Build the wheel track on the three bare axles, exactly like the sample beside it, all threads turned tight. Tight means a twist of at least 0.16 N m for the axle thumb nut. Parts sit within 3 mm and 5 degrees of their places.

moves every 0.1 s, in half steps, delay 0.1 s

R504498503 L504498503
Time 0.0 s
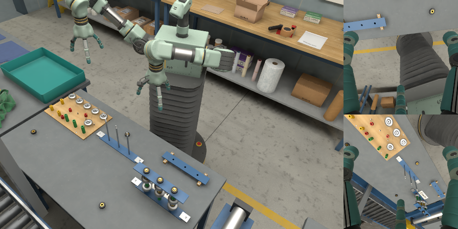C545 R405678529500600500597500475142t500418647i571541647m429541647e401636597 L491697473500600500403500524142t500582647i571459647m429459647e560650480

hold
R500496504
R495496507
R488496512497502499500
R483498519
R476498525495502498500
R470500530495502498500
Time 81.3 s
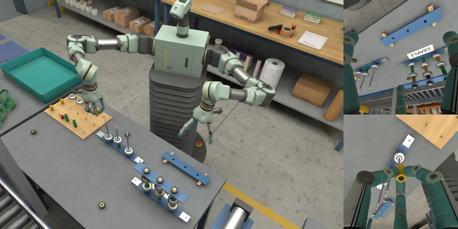C545 R419732480500600500558500581012t500487646i512507646m487507646e389678544 L539728448481598492579511440142t500582647i571459647m429459647e613691475

R613486435500502500500
R611486435
R609488436500502500500
R602488440
R587488449497502499500
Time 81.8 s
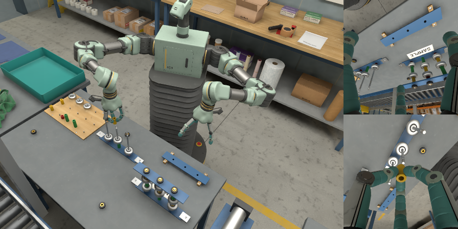C545 R446730463500600501560500580012t500487646i512507646m487507646e408674520 L539728448481598492579511440142t500582647i571459647m429459647e613691475

R564490462
R537494480
hold
hold
hold
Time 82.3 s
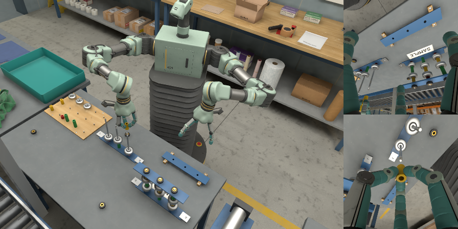C545 R457729457500600500560500580012t500487646i512507646m487507646e415674514 L539728448481598492579511440142t500582647i571459647m429459647e613691475

hold
hold
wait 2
R497498504
hold
hold
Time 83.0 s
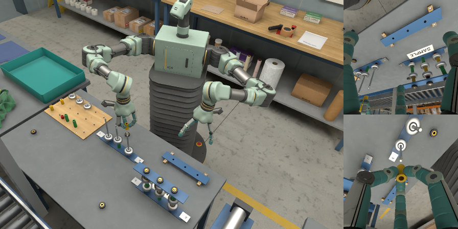C545 R457729457500600500560500580012t500487646i512507646m487507646e415674514 L539728448481598492579511440142t500582647i571459647m429459647e614691475

hold
R497516504
R497534504
R497544504
R498538501
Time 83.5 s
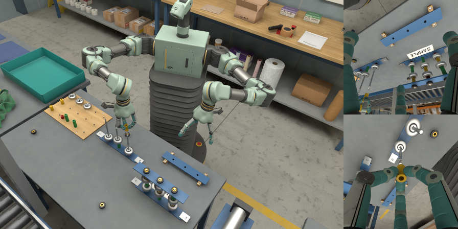C545 R456734457500600500560500580012t500487646i512507646m487507646e414677514 L539728448481598492579511440142t500582647i571459647m429459647e613691475

R501536502
R501542502500500500500
R499556503505500497500m512495494
R498568501512500492500
R496570497523500482500
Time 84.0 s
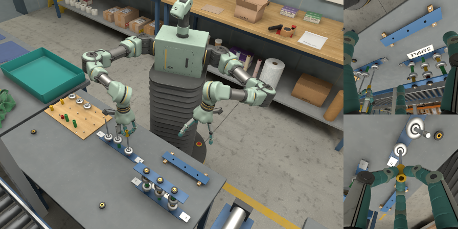C545 R456743457501600501560498580012t500487646i512507646m487507646e414682513 L539728448481598492579511440142t500582647i571459647m429459647e613691475

R494568496531500476500
R494564496535500472500
R494566496535500472500
R495566498534500475500
R495566498531500476500i488494494m511492494
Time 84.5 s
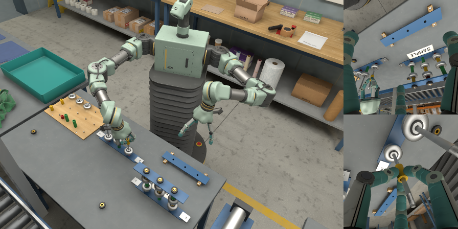C545 R456759456519595526557468576012t500488645i512507647m487510647e419693508 L539728448481598492579511440142t500582647i571459647m429459647e613691475

R497560499519500484500
R498550501t500504498i491496495m509493495
R500530504t500501499i497498498m503497498
Rt500499501i501500500m500500499
Rt500497501i502501500m499501500
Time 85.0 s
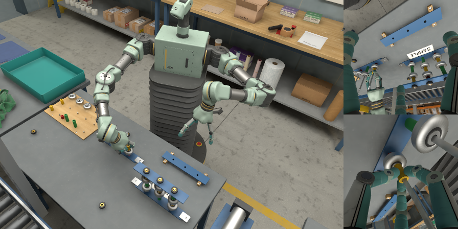C545 R455770456528589536553455571013t500489644i513508647m486511648e428703503 L539728448481598492579511440142t500582647i571459647m429459647e613691475

R500500504t500496501i503501500m498501500
Rt500495500i504502500m497501500
Rt500492500i505503499m495501499
Rt500493501i504503500m496500499
Ri503502500m498500499
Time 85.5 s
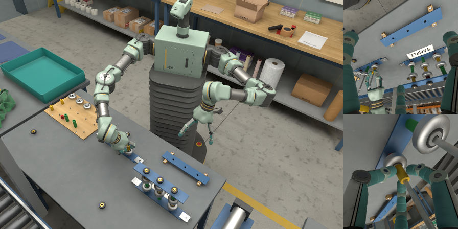C545 R455770456527589536553455571026t500480646i518510646m481512647e428703503 L539728447481598492579511440142t500582647i571459647m429459647e614691475

hold
Rm500499500
Rt500499500
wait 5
R501496506
hold
hold
hold
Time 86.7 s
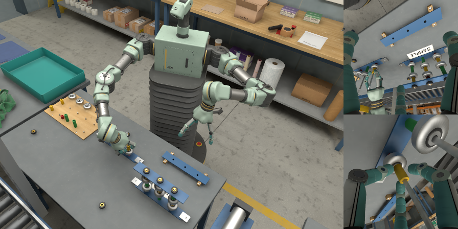C545 R455770456527589536554455571029t500478646i520511647m480511646e428703503 L539728448481598492579511440142t500582647i571459647m429459647e614691475

R500478504
R500454504
R500424504
R501408506
R500398504498500501500
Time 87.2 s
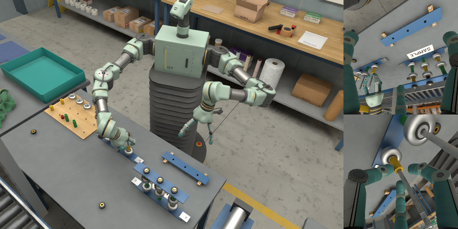C545 R455762456527589536553455572029t500478646i520511647m480511646e427699504 L539728447481598492579511440142t500582647i571459647m429459647e614691475

R501396506497500504500
R495394509494500505500
R485396516492500506500
R455408531490500507500
R426428549490500507500
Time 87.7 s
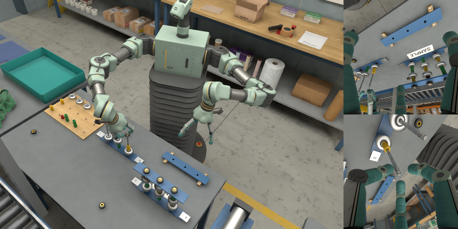C545 R454739457524592532555460573029t500478646i520511647m480511646e423684506 L539729447481598492579511440142t500582647i571459647m429459647e614691475

R402462563489500510500
R392494570487500511500
R388516572487500511500
R387524570487500511500
R389528569487500511500
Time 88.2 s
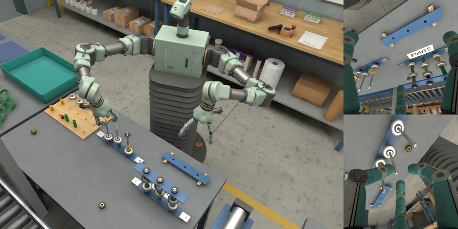C545 R429735471517596522558473577029t500478646i520511647m480511646e400678527 L539728448481598492579511440142t500582647i571459647m429459647e614691475

R391532568487500511500
R393538569487500511500
R395542568486500511500
R396548566486500511500
R396550566487500511500
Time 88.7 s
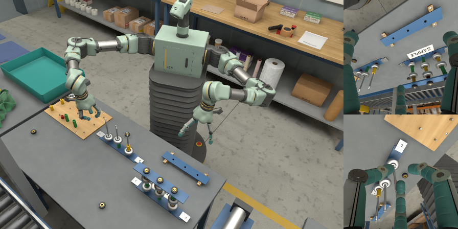C545 R407743484509599512560484579029t500478646i520511647m481511646e389682544 L539728448481598492579511440142t500582647i571459647m429459647e614691475

R398554565489500510500
R400554564489500510500
R403556562489500510500
R408556558488500508500
R429552545492500506500
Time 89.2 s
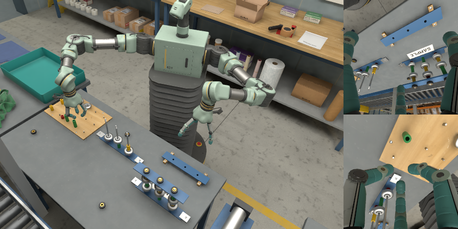C545 R384756498503600503560496580029t500478646i520511647m481511646e381689565 L538728448481598492579511440142t500582647i571459647m429459647e613691475

R451546532494500505500
R477528516
R493512508
hold
hold
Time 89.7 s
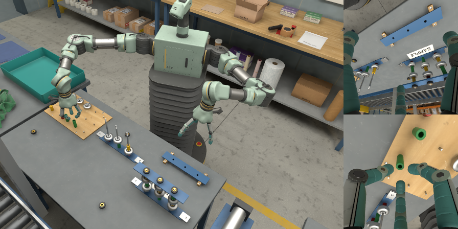C545 R375764503500600500560500580029t500478646i520511647m481511646e379693573 L538728448481598492579511440142t500582647i571459647m429459647e613691475

R503496501
hold
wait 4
R503516501
R504536500t500503500i496498500m504498500
R504552500t500504500i496497500
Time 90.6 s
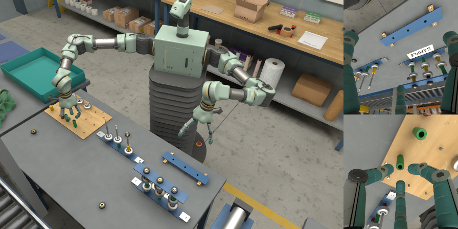C545 R375766503500600500560500580029t500478646i520511647m481511646e379693573 L538728448481598492579511440142t500582647i571459647m429459647e613691475

R504550500t500504500i496497500m504498500
R503532501t500504500i495497500m504498500
Rt500504500i495498500m504498500
Rt500504500i495498500m504498500
Rt500504500i495497500m505497500
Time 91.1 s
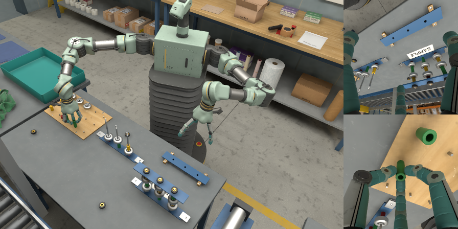C545 R375774503500600500560500580016t500484646i513508647m486508647e379697571 L538728448481598492579511440142t500582647i571459647m429459647e613691475

Rt500501499i497498498m503498498
Rt500504498i493496496m507496496
R501498502t500507496i489494493m511494493
Rt500508496
hold
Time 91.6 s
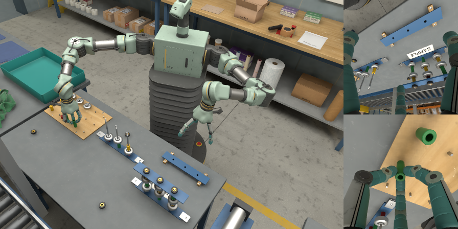C545 R375774503500600500560500580013t500485646i512506646m487507646e379697571 L538728448481598492579511440142t500582647i571459647m429459647e613691475

R504496500
hold
hold
hold
R504480500
R510462497
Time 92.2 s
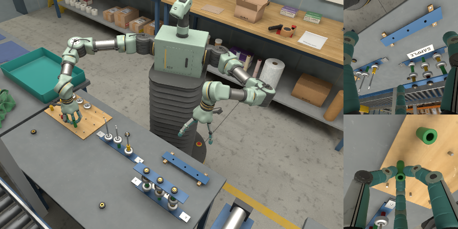C545 R375774503500600500560500580012t500485646i512506646m488507646e379697571 L538728448481598492579511440142t500582647i571459647m429459647e613691475

R528440489
R552428479
R574420469
R586418463
R594416459
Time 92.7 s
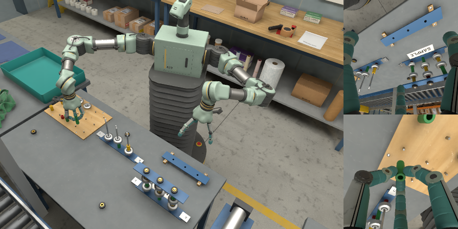C545 R382762499500600500560500580012t500485646i512506646m488507646e379693569 L538728448481598492579511440142t500582647i571459647m429459647e613691475

R596418460
R596418460
R596418460
R596418460
R596418460
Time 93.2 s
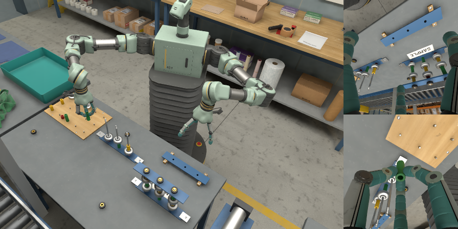C545 R405743489500600500560500580012t500485646i512506646m488507646e384684555 L538728448481598492579511440142t500582647i571459647m429459647e613691475

R594420461
R589426464e540450432
R574436469e537458442
R556452478e530468457
R532470489
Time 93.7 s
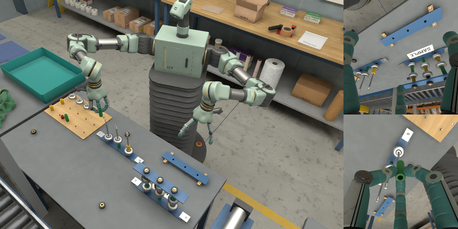C545 R424727481500600500560500580012t500485646i512506646m488507646e391674542 L539728448481598492579511440142t500582647i571459647m429459647e613691475

hold
R503496501
hold
R501498502
R501500502
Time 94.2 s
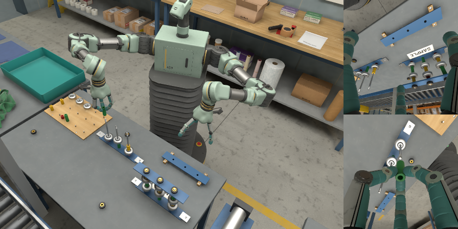C545 R427725479500600500560500580012t500485646i512506646m488507646e392673541 L539728448481598492579511440142t500582647i571459647m429459647e613691475

R501516502
R499532503
R499538503
R499534503
R501534502
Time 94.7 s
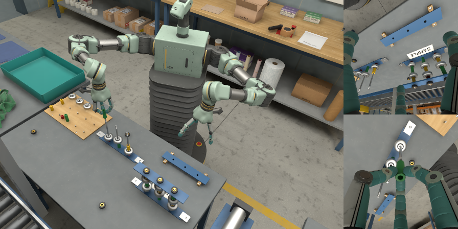C545 R427730479500600500560500580012t500485646i512506646m488507646e392676541 L539728448481598492579511440142t500582647i571459647m429459647e613691475

R501542502
R501560502
R501576502502500499500
R500578500511500490500
R498572496521500483500
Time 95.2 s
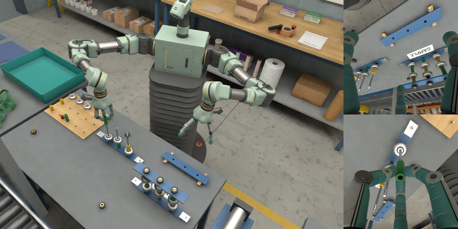C545 R427743479500600501560499580012t500485646i512506646m488507646e391683540 L539728448481598492579511440142t500582647i571459647m429459647e613691475

R496564495531500476500
R495564494534500475500
R495562494535500472500
R495562494533500473500
R496556495527500478500t500505498i488493493m511492493
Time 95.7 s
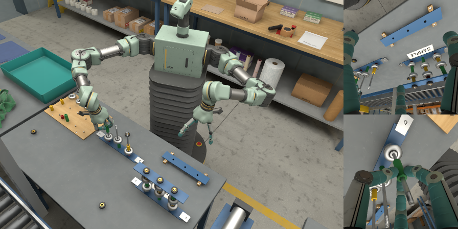C545 R426759479521594527557466575012t500487644i512508647m487509647e396693530 L539728448481598492579511440142t500582647i571459647m429459647e613691475

R498546496521500483500t500503499i491495495m508493495
R499528498t500501500i497498498m503497498
Rt500498501i501500500m499500500
Rt500497501i501500500m499501500
Rt500495500i502501499m498501499
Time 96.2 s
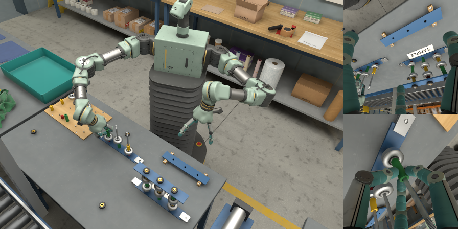C545 R426766478528589536553455571015t500487645i514509647m486510647e400698525 L539728448481598492579511440142t500582647i571459647m429459647e613691475

Rt500495500i503501499m497502499
Rt500495501i506503500m495502500
Rt500495501i505502500
Rt500496501i503501500m497500500
Rt500497501
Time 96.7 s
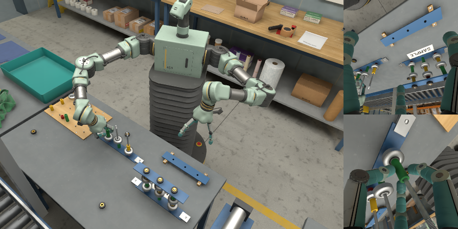C545 R426766478527589536554455571028t500479646i520511647m481511647e400698526 L539728448481598492579511440142t500582647i571459647m429459647e613691475

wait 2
R502478504
R502458504t500495500i504502500m496503500
R502430504t500487500i511506500m489507500
R502416504t500485500i513507500m487508500
R502404504497500504500i510506500
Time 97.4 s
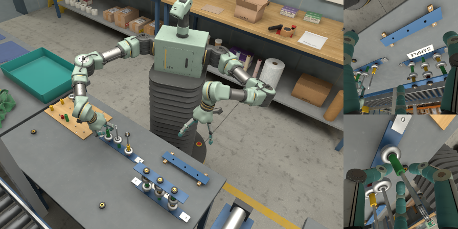C545 R426760478527589536554455571037t500473646i523513647m477513646e399694526 L539728448481598492579511440142t500582647i571459647m429459647e613691475

R501402506494500505500m495503500
R493400517492500506500
R483406533490500507500
R463438562489500510500
R450478586487500511500
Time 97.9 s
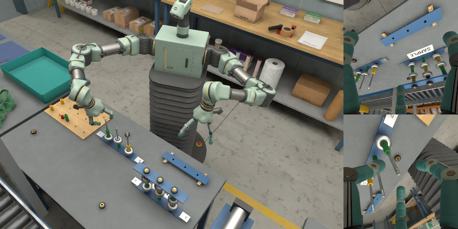C545 R424739480524592531555461573060t500462646i533519647m468519646e396681531 L539728447481598492579511440142t500582647i571459647m429459647e613691475

R439520600487500511500
R439540603486500509500
R439552600486500511500
R440554598486500511500
R442554597486500511500
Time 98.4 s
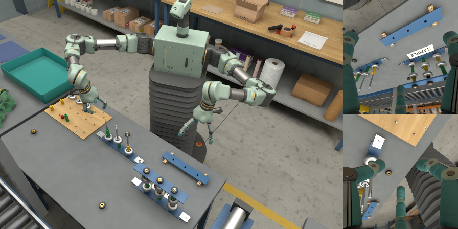C545 R411742500517596521558473577060t500462646i533519647m468519646e383684556 L538728448481598492579511440142t500582647i571459647m429459647e613691475

R443554598486500511500
R443554598486500511500
R441554599486500511500
R440554598487500511500
R442556597487500511500
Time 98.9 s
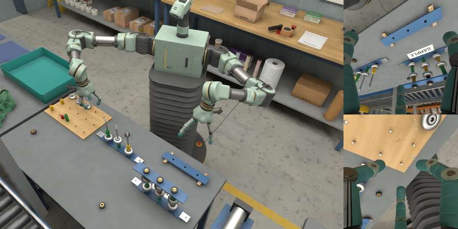C545 R398755521508599510560487579060t500462646i533519647m468519646e378692585 L538728448481598492579511440142t500582647i571459647m429459647e613691475

R445556593489500510500
R449556587489500510500
R461552567493500508500
R475544545
R489528523497498504500
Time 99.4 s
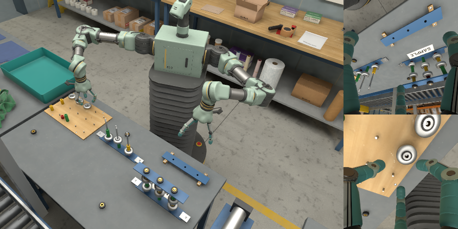C545 R385768541501600501560499580060t500462646i533519647m468519646e382698610 L538728448481598492579511440142t500582647i571459647m429459647e613691475

R495512509498500501500
hold
R503496501
hold
hold
hold
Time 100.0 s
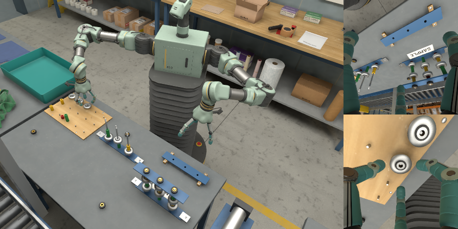C545 R383772543500600500560500580060t500462646i533519647m468519646e383698613 L538728448481598492579511440142t500582647i571459647m429459647e613691475

R503516501
R501536502t500504500i496498500m503498500
R501554502m504498500
R501552502t500505500i496497500m504498500
R503534501t500504500i496497500m504498500
R503514501t500504500i496497500m504498500
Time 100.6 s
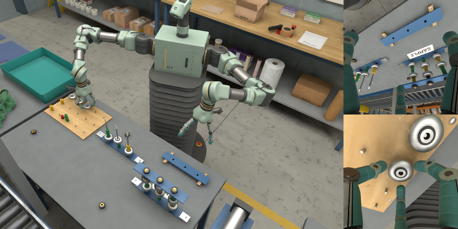C545 R383781543500600500560500580051t500466646i529517647m471517646e382698610 L538728448481598492579511440142t500582647i571459647m429459647e613691475

Rt500504500i496498500m504498500
Rt500504500i499500500m501499500
Rt500502499i496498498m503498499
Rt500505498i491495497m508495497
Rt500508497i488493495m512493495
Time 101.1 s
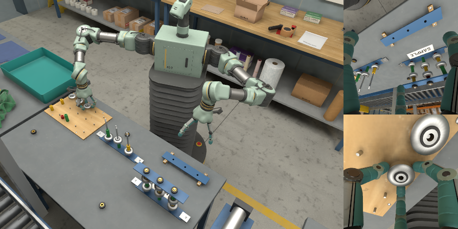C545 R383782543500600500560500580046t500469646i527516646m473516647e382698609 L539728448481598492579511440142t500582647i571459647m429459647e613691475

R503494501i489493496m511494496
R503480501
R507462497
R520442482i490494497
R536428460
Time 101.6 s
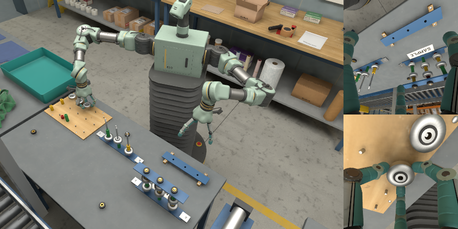C545 R384779543500600500560500580044t500470646i526514646m474515646e382698610 L538728448481598492579511440142t500582647i571459647m429459647e613691475

R552420442
R562418430
R566418426
R567418423
R567418423e490466401 Le496500500
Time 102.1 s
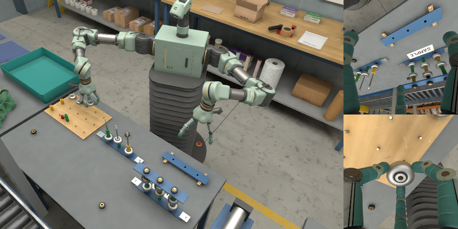C545 R397760527500600500560500580044t500470646i526514646m474515646e379695596 L538728448481598492579511440142t500582647i571459647m429459647e613691475

R567418423e496460395
R568416425e502454393
R568420425e509452394
R569422422e516450390
R570428420e522452389
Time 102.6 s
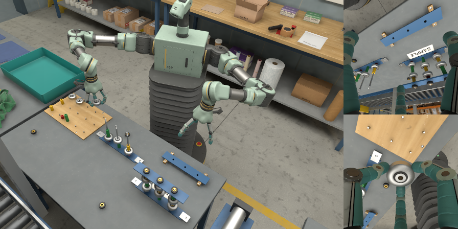C545 R411743510500600500560500580044t500470646i526514646m474515646e379685573 L538729448481598492579511440142t500582647i571459647m429459647e613692475

R575436415
R578450413
R581466410
R582478407
R583488405
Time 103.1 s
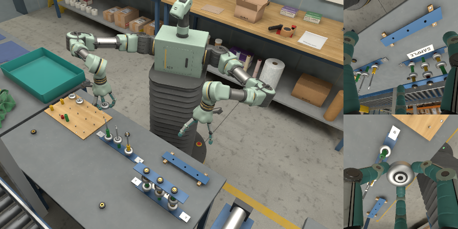C545 R427733492500600500560500580044t500470646i526514646m474515646e386678553 L539728448481598492579511440142t500582647i571459647m429459647e613692475

R585496404
R585500404
R584500406
R582498407
R577498412
